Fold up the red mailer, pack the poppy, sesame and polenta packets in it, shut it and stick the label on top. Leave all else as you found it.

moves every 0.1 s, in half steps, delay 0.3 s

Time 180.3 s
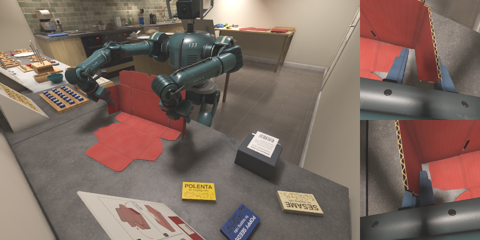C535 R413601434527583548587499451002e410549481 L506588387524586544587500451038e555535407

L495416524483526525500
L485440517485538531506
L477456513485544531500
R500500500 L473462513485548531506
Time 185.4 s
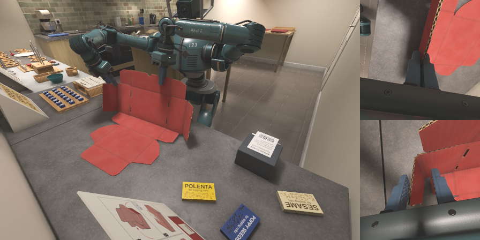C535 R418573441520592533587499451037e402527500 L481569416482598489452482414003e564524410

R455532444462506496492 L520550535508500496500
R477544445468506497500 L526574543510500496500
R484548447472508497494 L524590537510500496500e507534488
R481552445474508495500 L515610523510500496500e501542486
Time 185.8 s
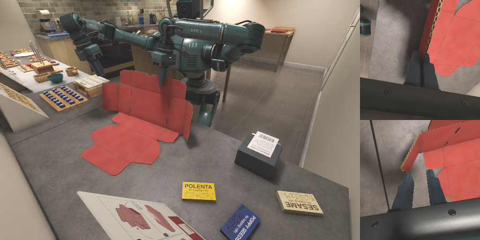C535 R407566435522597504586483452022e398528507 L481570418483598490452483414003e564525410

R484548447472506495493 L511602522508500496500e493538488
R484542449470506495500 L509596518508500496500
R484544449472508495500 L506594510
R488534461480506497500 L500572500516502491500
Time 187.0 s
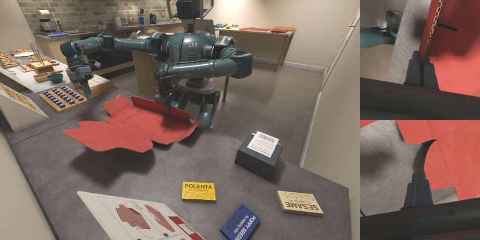C535 R400585413526589461579458456000e393542509 L485608424507594534454533418003e554549405

L491512488539500478500
R504514494 L496506494520500489500
R509534486 L502498504488500507500
R515548481e505512484 L509490512467500520500
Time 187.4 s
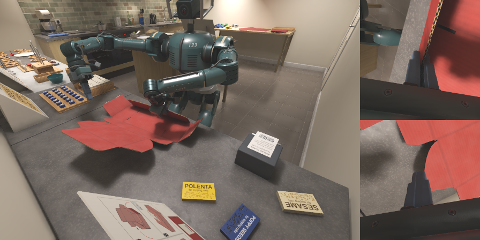C535 R400585413526589462579458456000e393542509 L483610421521578559462562432003e541557407

R517550481 L509490514461500522500e559454487
R515550481 L509490514461500522500e556456491
R513552481 L509492514463500522500e550462496
R515550479 L509494516463500520500e544462500
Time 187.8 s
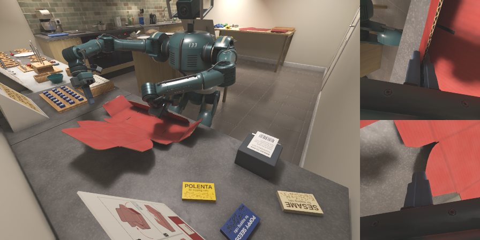C535 R402592410526589462579458456000e394544506 L484609422516585551459552426003e549551405

R515552479 L509496516463500520500
R515550479 L511496516463502520500
R515550479 L511498516463502520500
R511538485 L507498514475502515500
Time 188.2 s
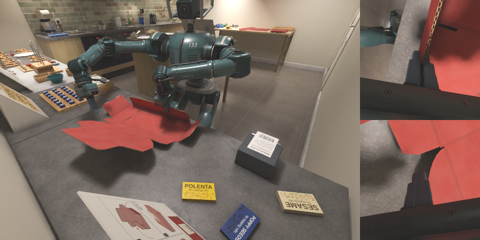C535 R405602406526589462579458456000e395548502 L485608424503596527453525415003e557545405

L502498508490500506500
hold
L500500500500500500500
hold
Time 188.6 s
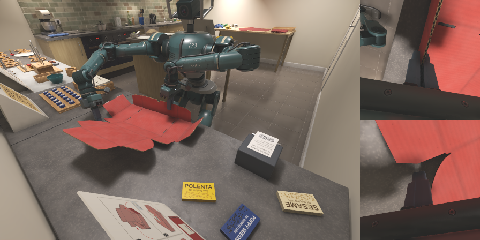C535 R408612402526589462579458456000e397553498 L487607428488599501451495413003e564539405

hold
R507500518500502500500
R514502545500504500500
R523498561
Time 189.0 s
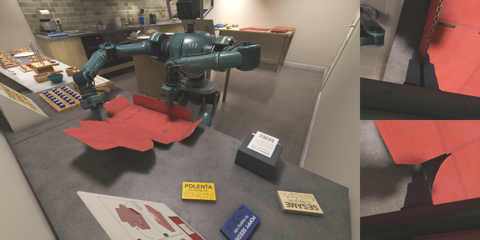C535 R408612402526589462579458456000e397553498 L487607428488599500452494413003e564539405

R533490563498504502500
R547490562498502504500e481474555
R555494566500500504500e484476553
R569506559504498504500e493478530
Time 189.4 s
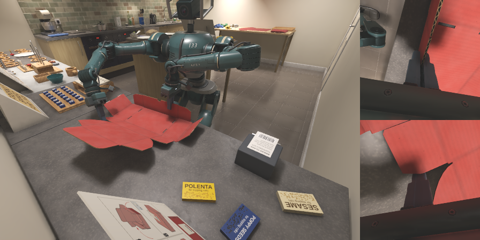C535 R410611411524588459578458454000e391550509 L488607428490599502450496414003e564540405

R578520548512496505500
R575512519515498513500
R572504497517498517500
R569508479519496519500
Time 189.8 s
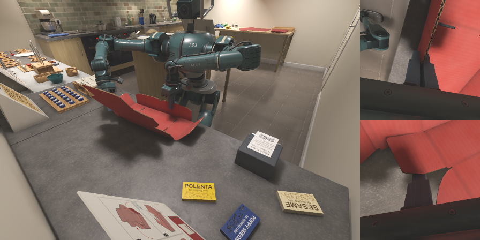C535 R419606422519588456579460454000e389545517 L488607428490599502449497414003e564539405

R558508461521496519500
R546512452517498517500
R536524446511500512500
R522532453506500506500
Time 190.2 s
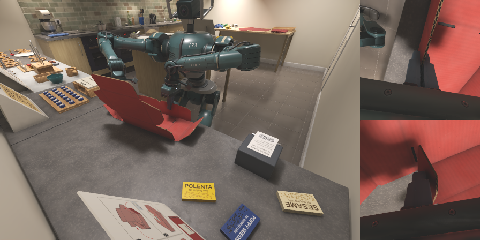C535 R435608421507595469584477451000e397538501 L487607428488599501451495413003e564539405

R508530466
R506504508
R515468557498500498500e476466541
R516436583500500494500
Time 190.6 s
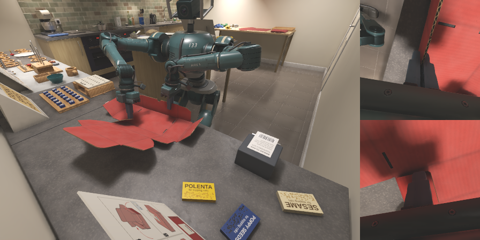C535 R441612412500597476586488450000e405539489 L487607428488599501452495413003e564539405

R508418582503498488500
R500416580507498484500 L500502500
R494422588509496482500
R493446600511496481500
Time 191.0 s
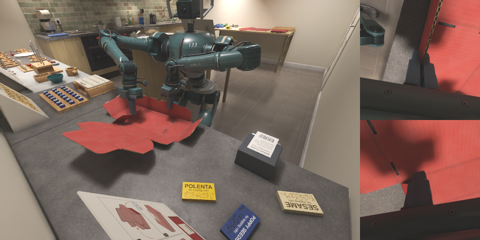C535 R444605423503597476585485450000e400533499 L487607428488599500452494413003e564539405

R491476613511496483500e466506598
R491506615509496488500
R493528606508498490500
R496562576506498492500
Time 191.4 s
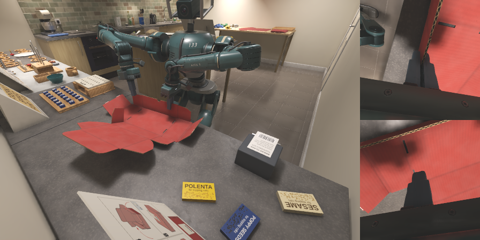C535 R442591443516597482584478451000e392532518 L487607428488599501452494413003e564539405

R498594538
R492584496e495526488
R478542461e503506468
R473512439e506496456
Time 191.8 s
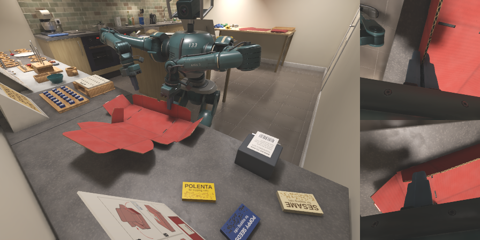C535 R441600462522596486583474452000e388541532 L487607428488599500452494413003e564539405

R481502433
R497500432
R513500433
R531498438500500502500
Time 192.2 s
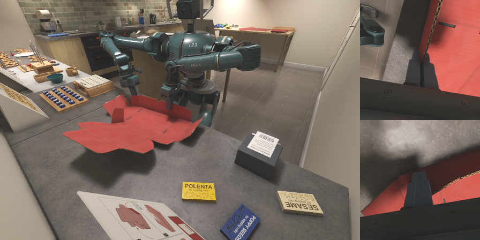C535 R437609453523597487583474451000e389541523 L487607427488599500453494412003e564539405

R548498450502500504500
R559500467506500504500
R561500485512498501500
R556500501512498499500e526488457
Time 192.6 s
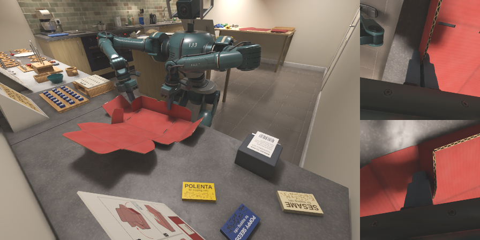C535 R442609440522597488584475451000e393540508 L487607427488599500453494412003e564539405

R547500514
R531500515
hold
R502500502
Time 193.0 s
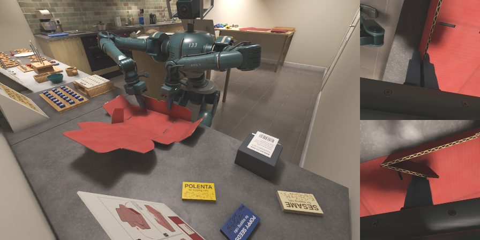C535 R454609437521598496585480451000e399538499 L487607427488599500452494413003e564539405

hold
R500500500500500500510
R483482489498510500508
R457454470494524504514
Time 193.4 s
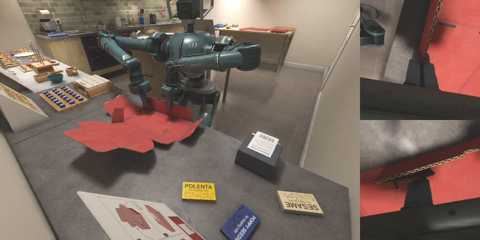C535 R456609439521598496585480451000e399538498 L487607428488599501452494413003e564539405

R451436470496540502500
R469432485504550498515
R486444501510556492500e501466520
R496462510509558488503
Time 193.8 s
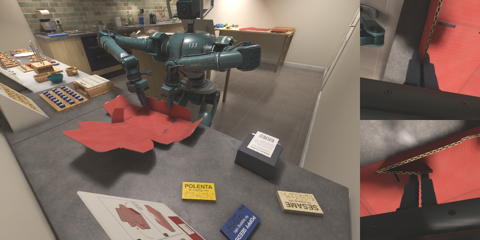C535 R451602435518598491578480441011e398534502 L487607428488599501452494413003e564539405

R503482518509560486500
R509498522509558484503
R511504524509558484500
R511508526509556482503
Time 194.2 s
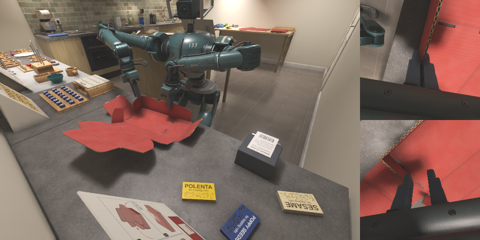C535 R448592436521597489546480413024e397529506 L487607428488599500452494413003e564539405

R511508528507556482500e488498535
R511508528507558482503e490494537
R513508525507558482500e490498535
R513510523509558482500e491498530
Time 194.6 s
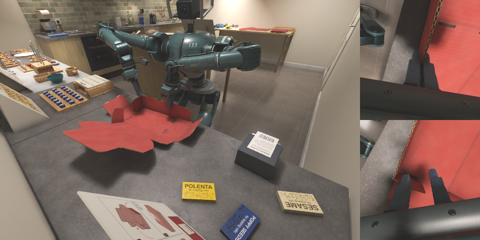C535 R450593440527595486508483402030e395530511 L487607428488599500452494413003e564539405

R515524515507548484500e495500516
R520542505506532490496
R522554495502516494500
R521558487500506498470
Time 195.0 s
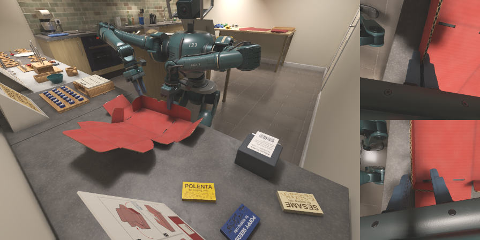C535 R453595446531592478464490407033e393529518 L487607428488599501452494413003e564539405

R516544489
R508520494
hold
hold
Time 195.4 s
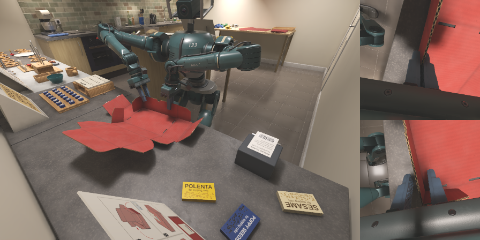C535 R458606445532591475450495414016e394532512 L487607428488599500452494413003e564539405

hold
R498498498500502500500 L500500502502502500522
hold
R498500498
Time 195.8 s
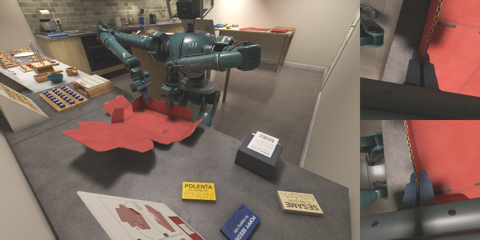C535 R458608445533591476451495413003e394532512 L487607427488599500452494413003e564539405

hold
L502488498500498500500
L506446494500496500500
L511410481502490502493
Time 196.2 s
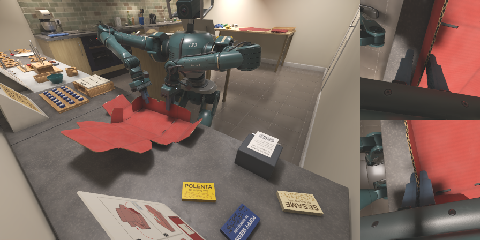C535 R458608444532591475450495414002e394532512 L487607427488599501451495413025e564539405

L518424455508472506500
L521456431512452509488e560496507
L522476421515442511500e560506507
L522482419517442513497e554512508
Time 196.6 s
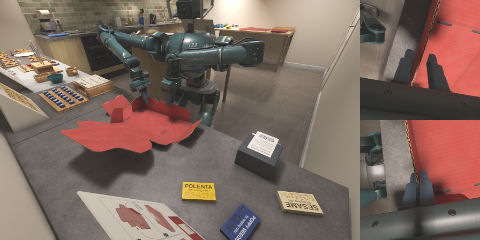C535 R458608444532591475450494414002e394532512 L489594425486599501457495410019e570535407

L520484419517442513500e546512508
L518484417515442511494e538508508
L512488415515442511500e524510505
L504494414517442511500e512510501
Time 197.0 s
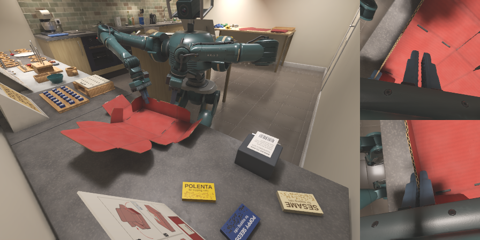C535 R458608444532591475450494414002e394532512 L494589408476597505497505400006e583537408

L494502412520444509500
L486510411520444509500
L480516411520444509500
L474520409522444509500
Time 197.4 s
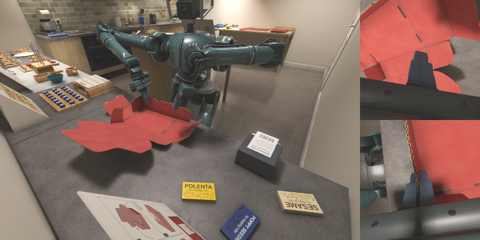C535 R458608444532591475450494414002e394532512 L496587392467594505534516407000e586538409

L468528411522446509500e451514488
L464540422518452509500
L462558454510470506500
L457576484504488502500
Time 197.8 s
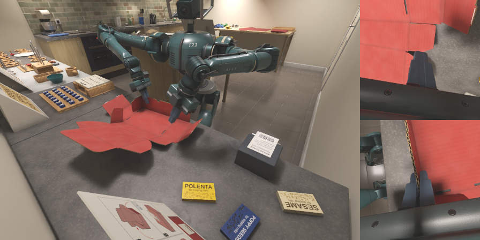C535 R458608444532591475450494414002e394532512 L491590370458590505569536437000e577543406

L456584500
L464576510
L493546532e514510501
L522512553e550486504
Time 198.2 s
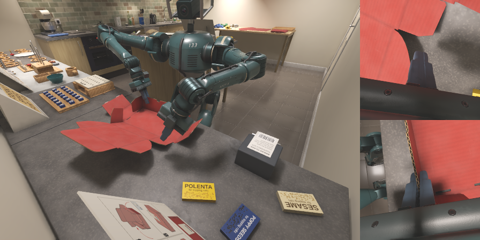C535 R458608444532591475450494414002e394532512 L483604361454589503578542454000e567551404

L535492564496498502500
L531490575496498502500
L528496583498500498500
L522506591500504494500
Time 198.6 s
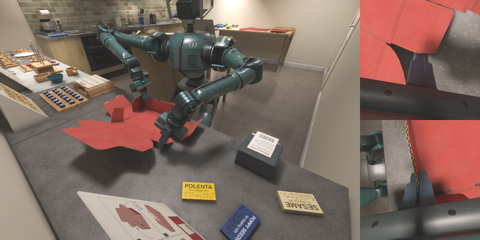C535 R458608446533592478451496413002e394532512 L482611366454589502578542454000e570551404

L508522594501506486500
L487510575497502484500
L471502563495502478500e446466492
L456502554493504474500e420460492
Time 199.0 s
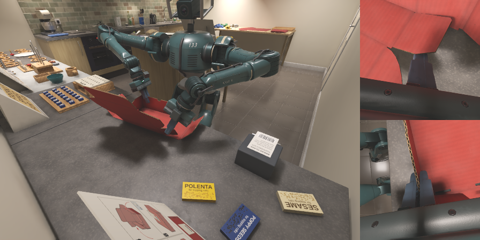C535 R458608446533592479452497412003e394532512 L488606380453588495579540454000e584546407

L446504537493504474500e402470493
L439508523493502476500e396484497
L438518509495502482500e402494503
L444528499497500488500
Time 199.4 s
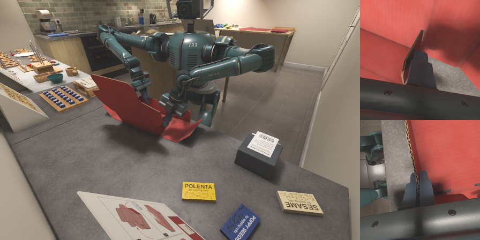C535 R458608445533591476450495413002e394532512 L481607394468594491584524451000e569539406

L460530492498500494500
L484520497
L525486525500500502500
L558452551504500504500
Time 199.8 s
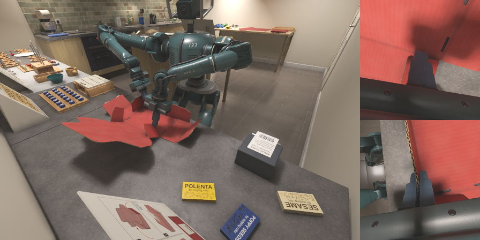C535 R458608444532591475450494414002e394532512 L469612396480597488586512450000e551539406

L568422551510502504500
L568414541516502503500e584466508
L574418537518502501500e587474512
L586432540520504499500e591484516
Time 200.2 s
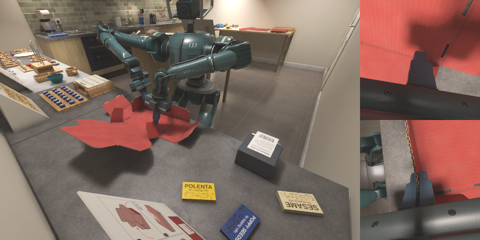C535 R458608444532591475450494414002e394532512 L476606402478597490586514450000e563535406

L598460546520504499500e597502520
L604490549516504499500e605514525
L600518549514504499500
L586542542512502497500
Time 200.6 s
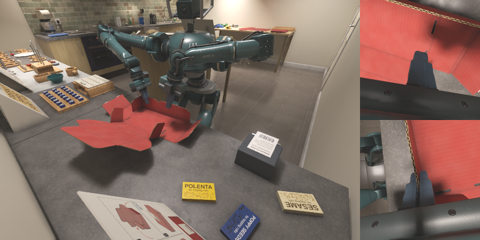C535 R458608444532591475450494414002e394532512 L490592409477597501585521451000e577531409

L553578526
L516594507504500500500
L487564477
L468524453e461502482
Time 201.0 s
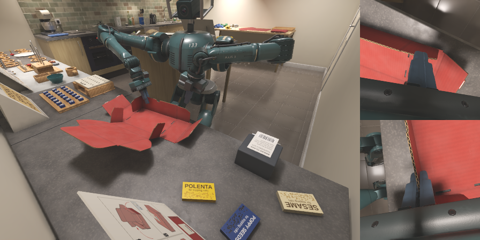C535 R458608444532591475450494414002e394532512 L512597420477597512584526451000e599539414

L454504448e451488480
L446500456
L439500471
L433500487
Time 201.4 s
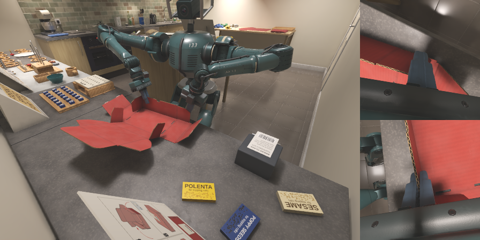C535 R458608444532591475450494414002e394532512 L509608415477597513584526452000e595542412

L432500509498500498500
L439500527500500494500
L452500540504502490500
L464500550506504490500
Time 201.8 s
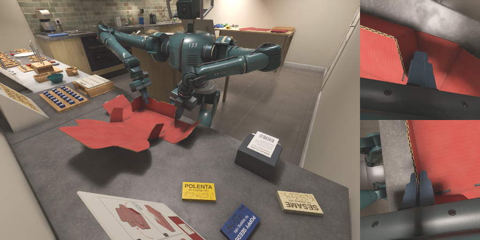C535 R458608444532591475449494414002e394532512 L495608409478597513584526452000e578540406

L480500549504502494500e464490500
L494500542e482486503
L501500524
L500500508
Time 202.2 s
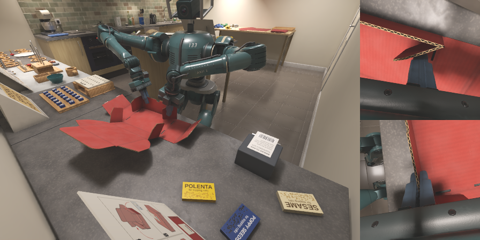C535 R458608445532591475450494414002e394532512 L485608418485598516584521450000e566539405

hold
hold
L496474466492512504510
L493446434484526511516
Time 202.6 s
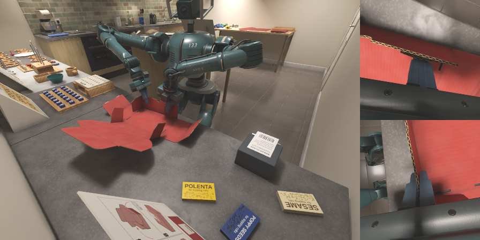C535 R458608445533591476450495413002e394532512 L485608422485598516584521451000e565537406

L497430442484540511500
R500500500 L503434468488552509521
L501446478490560506500
L501462476492562504516e494496500
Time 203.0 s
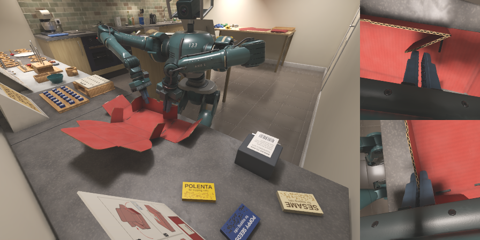C535 R458608444532591475450495414002e394532512 L484599413482598511573521435016e568536406

L499476472494562504500e486500499
L497486468496562504516e484508497
L496492466496560502500e480510497
L496492466496560502516e476508497
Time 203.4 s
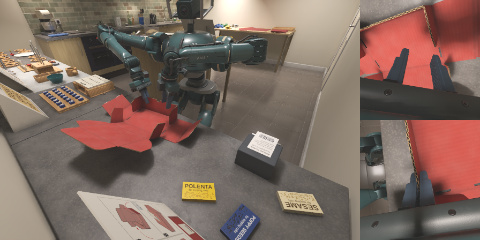C535 R458607444532591475450494414002e394532512 L484589408483598513536518409041e568535407

L498492466496562502500e476510497
L498494464496562502519e470510497
L494496460498560502500e466508500
L488498457498554502522e460506502
